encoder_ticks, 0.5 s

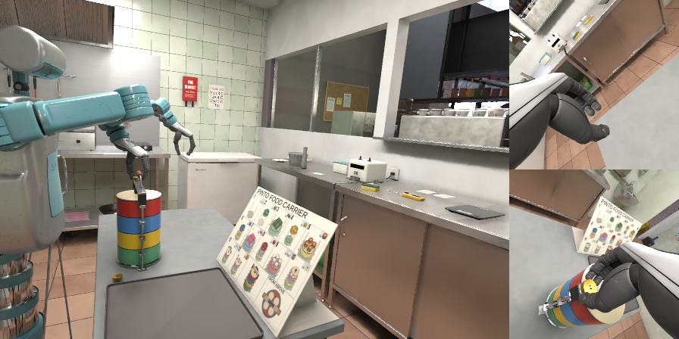R joints 112 -4 -98 107 84 -110 149, 378 18 1056, 0 0 -100, 74 -67 0, 23, tips 16 27 125, 24 64 125, 6 65 125. L joints 109 47 -93 92 72 -70 49, 598 251 1117, 0 0 -100, -100 0 0, 28, tips 15 -25 125, 21 -68 126, 4 -69 125. Torso joints 328. Base. Camera 273 -1104 1279, 45 88 -16, 89 -45 6
3323,2006,938,3263,3008,800,3742,23,16,27,125,24,64,125,6,65,125,3294,2585,988,3099,2870,1246,2600,28,15,-25,125,21,-68,126,4,-69,125,328,0,0,2048

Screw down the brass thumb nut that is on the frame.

3348,2238,912,3503,2768,1162,3155,28,15,25,124,24,67,126,6,68,125,3295,2586,989,3100,2870,1245,2600,28,15,-25,125,21,-68,126,4,-69,125,327,0,0,2048
